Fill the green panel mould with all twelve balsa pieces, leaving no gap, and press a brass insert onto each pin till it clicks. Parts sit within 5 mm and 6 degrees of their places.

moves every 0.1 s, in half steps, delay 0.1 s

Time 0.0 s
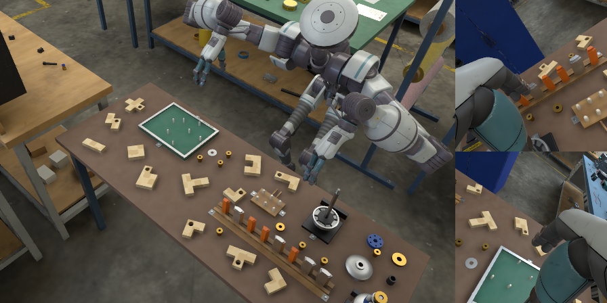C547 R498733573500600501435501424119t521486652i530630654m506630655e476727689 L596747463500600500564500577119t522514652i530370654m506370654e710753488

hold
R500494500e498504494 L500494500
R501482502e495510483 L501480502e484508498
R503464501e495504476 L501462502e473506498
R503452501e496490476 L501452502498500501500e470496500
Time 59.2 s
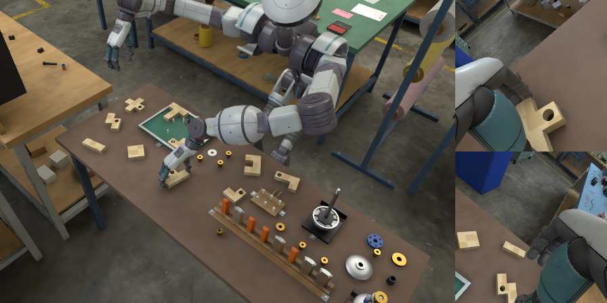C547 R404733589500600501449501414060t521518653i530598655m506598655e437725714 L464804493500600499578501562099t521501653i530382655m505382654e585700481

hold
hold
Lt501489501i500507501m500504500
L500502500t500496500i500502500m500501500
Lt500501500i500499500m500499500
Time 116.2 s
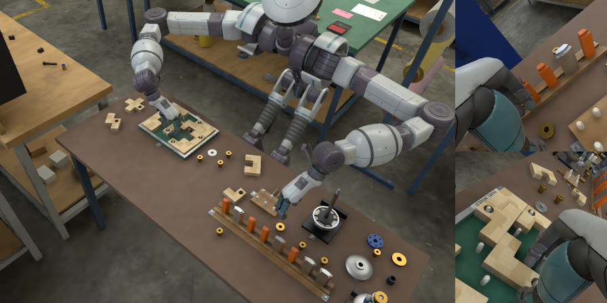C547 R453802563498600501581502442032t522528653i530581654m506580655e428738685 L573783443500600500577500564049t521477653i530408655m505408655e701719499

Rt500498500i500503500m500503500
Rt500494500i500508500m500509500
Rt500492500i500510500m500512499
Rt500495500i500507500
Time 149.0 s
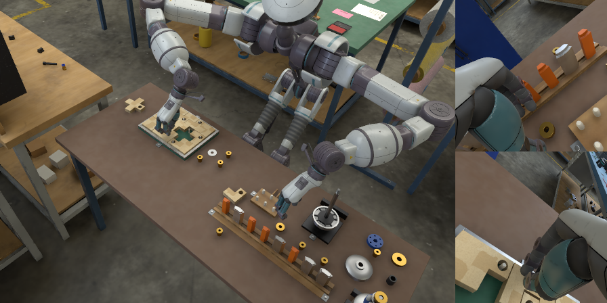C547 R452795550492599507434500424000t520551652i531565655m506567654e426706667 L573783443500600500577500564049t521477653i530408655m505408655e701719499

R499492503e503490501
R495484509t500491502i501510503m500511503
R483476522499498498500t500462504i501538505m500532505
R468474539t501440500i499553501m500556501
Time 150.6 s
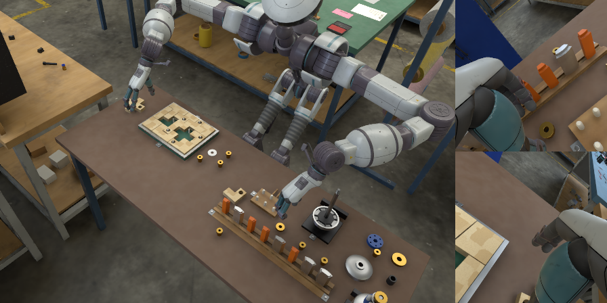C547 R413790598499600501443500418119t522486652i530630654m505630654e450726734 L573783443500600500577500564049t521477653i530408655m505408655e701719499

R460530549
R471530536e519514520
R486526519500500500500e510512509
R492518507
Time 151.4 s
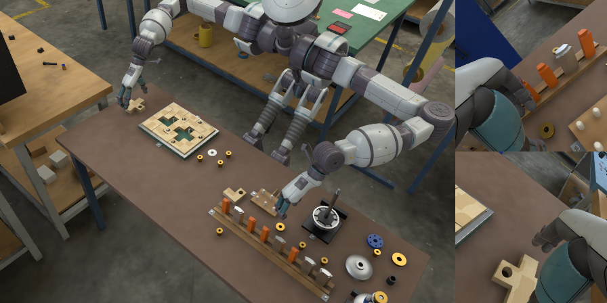C547 R405797608500600500444500417119t522486652i530630654m505630654e454729739 L573783443500600500577500564049t521477653i530408655m505408655e701719499

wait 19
R500502500t500502501m500499500
R500512500t500510502i500496501m500496500
R500522500500498500500i500495501m500494500
R500530500i500495500m500494500
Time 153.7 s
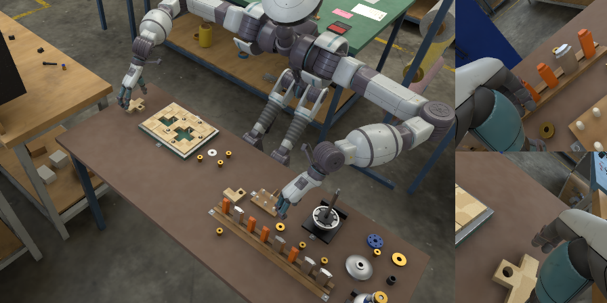C547 R405799608500600500445500417111t522494654i530626655m505626654e454729738 L573783443500600500577500564049t521477653i530408655m505408655e701719499

R499532498t500504500i500495500m500494500
R500526500t499503500i500495500m500494500
R500518500t499503499i500494500m500494500
Rt500503499i500495500m500494500
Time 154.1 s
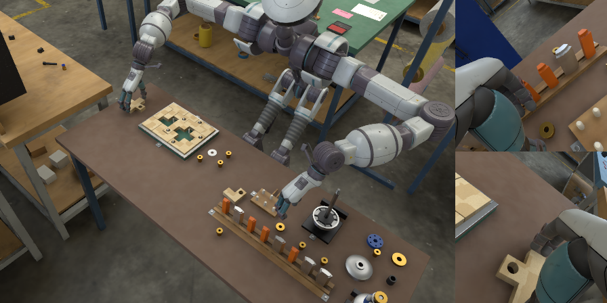C547 R405804608500600500445500416101t521498653i530619654m505619654e453728738 L573783443500600500577500564049t521477653i530408655m505408655e701719499

R500504500t500503500i500499500m500499500
Rt501509502i500497501m500499500
Rt500514502i500494501m500497500
Rt500514502i500492502
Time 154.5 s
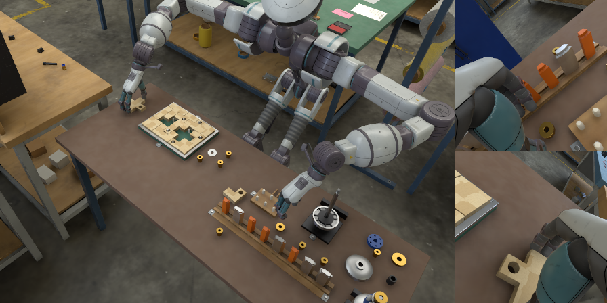C547 R405805608500600500445500416099t522499653i530619654m505619654e453728738 L573783443500600500577500564049t521477653i530408655m505408655e701719499

Rt500514501i500490501m500494500
hold
R500496500i500491501
R500486500t501514501
R502468499500498500500
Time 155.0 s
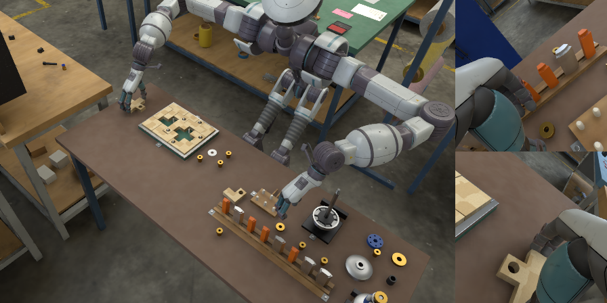C547 R405804608500600500445500416098t521500653i530618655m505618654e453728738 L573783443500600500577500564049t521477653i530408655m505408655e701719499

R507448495500496500500m500495501
R521434483500486500500t500508500i500494500m500495501
R541430468500474500500t500506499i500494499m500495500
R558438452500462500500t499493499i500506499m500499500
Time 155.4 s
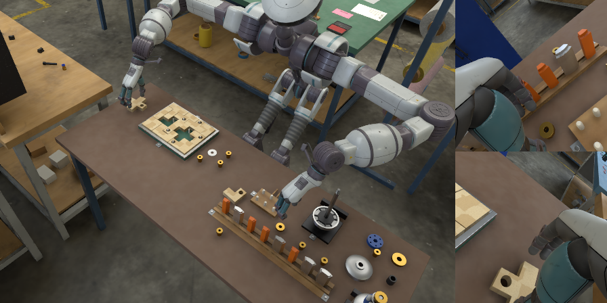C547 R408794606500600500450500413073t522515654i530607656m505611655e453728738 L573783443500600500577500564049t521477653i530408655m505408655e701719499

R547462461500470500500t499494499i500505499m500498500
Rt499499500i500500499m500495500
R502500499i500496500
R499500503499500498500t500504500i500495500m500495500
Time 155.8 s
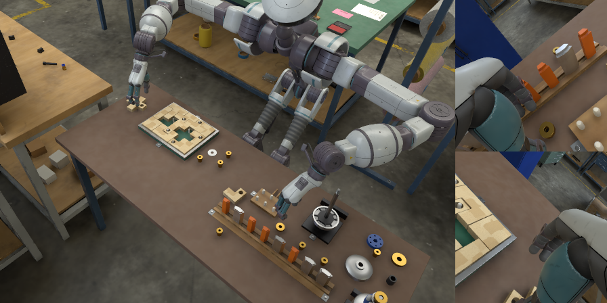C547 R415787600500600501465500406075t521512654i530609654m506606655e451726735 L573783443500600500577500564049t521477653i530408655m505408655e701719499

Rt500503500i500494500m500495500
Rt500503500m500495500
Rt500503500i500495500m500495500
Rt500503500i500495500m500495500
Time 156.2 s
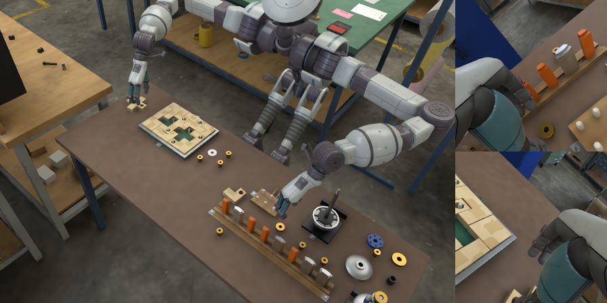C547 R415787600500600500465500406065t521516654i530602654m506600655e451726735 L573783443500600500577500564049t521477653i530408655m505408655e701719499

Rt500503500i500495500m500495500
Rt500503500i500495500m500495500
Rt500504500i500495500m500495500
Rt500504500i500495500m500495500
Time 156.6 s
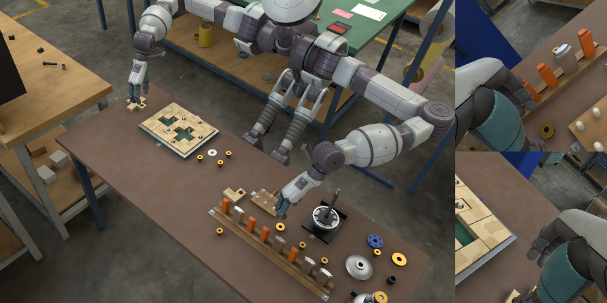C547 R415787600500600500465500406055t521519654i530596654m506593655e451726735 L573783443500600500577500564049t521477653i530408655m505408655e701719499

Rt500504500i500495500m500495500
Rt500504500i500495500m500495500
Rt500505500i500495500m500495500
Rt500505500i500495500m500495500
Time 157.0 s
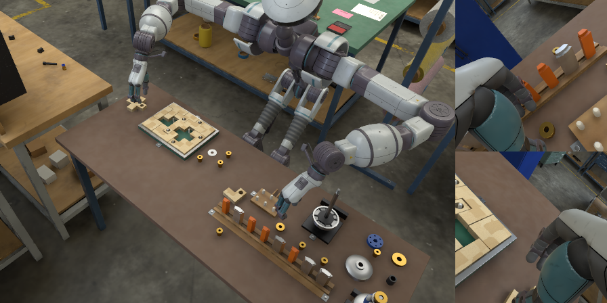C547 R415787600500600500465500406044t521524654i530589654m506587655e451726735 L573783443500600500577500564049t521477653i530408655m505408655e701719499

Rt500505500i500495500m500495500
Rt500505500i500495500m500495500
Rt500506500i500495500m500495500
Rt500506500i500495500m500495500
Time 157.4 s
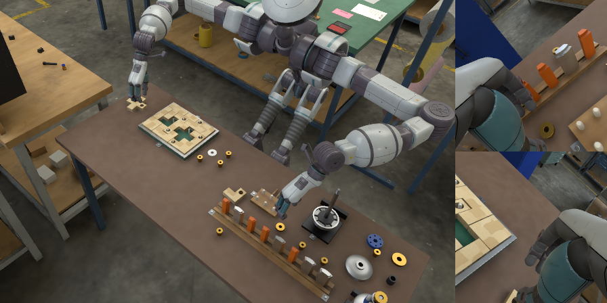C547 R415787600500600500465500406031t522530654i529583655m506581655e451726735 L573783443500600500577500564049t521477653i530408655m505408655e701719499

Rt500506500i500495500m500495500
Rt500506500i500495500m500495500
Rt500506500i500495500m500494500
Rt500506500i500495500m500494500
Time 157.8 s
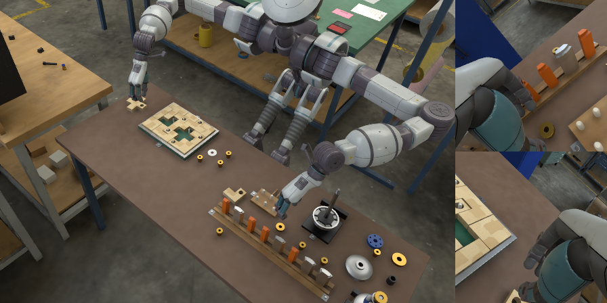C547 R415787600500600500465500406017t522538654i529577655m506574655e451726735 L573783443500600500577500564049t521477653i530408655m505408655e701719499

Rt500506500i500495500m500494500
Rt500506500i500495500m500494500
Rt500506500i500495500m500495500
R499500503t499497500i500503500m500507500
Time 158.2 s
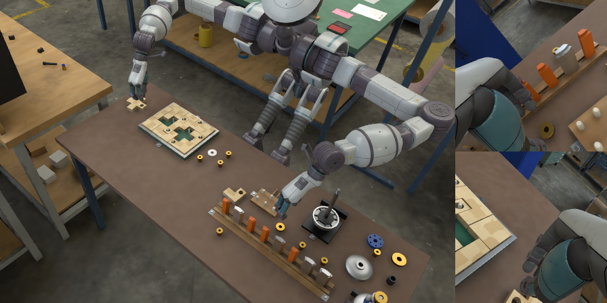C547 R415787600500600500465500406003t522545654i529570655m506566655e451726735 L573783443500600500577500564049t521477653i530408655m505408655e701719499

R496502506500504500500t499492500i500508500m500512500
R490506513500508500500t500489500i500511500m500514500
R481512523500514500500t500489500i500511500m500512500
R474518532500518500500t500489500i500511500m500511500
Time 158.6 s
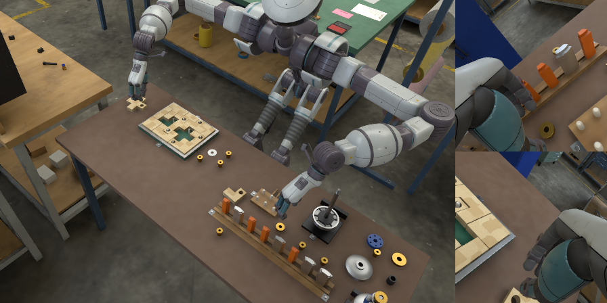C547 R414788602500600500462500408021t521537654i529579655m506579655e452727737 L573783443500600500577500564049t521477653i530408655m505408655e701719499

R470526538500522500500t500488500i500511500m500511500
R472532537500520500500t500488500i500511500m500511500
R477534529500516500500t500489500i500511500m500511500
R486530519501510502500t500489500i500511500m500511500
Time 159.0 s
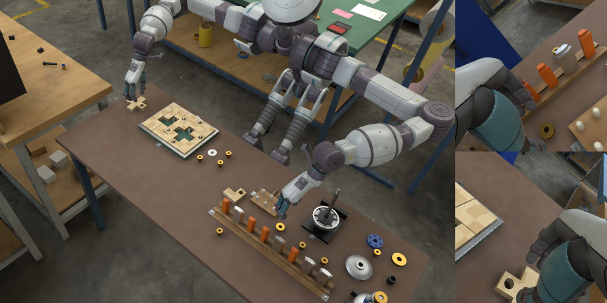C547 R408793609501600500450500414050t521523654i530593655m506593655e456728741 L573783443500600500577500564049t521477653i530408655m505408655e701719499

R493522509501506502500t500489500i500511500m500511500
R497514503t500489500i500511500m500510500
Rt500489500i500510500m500510500
R500502500t500489500i500510500m500511500
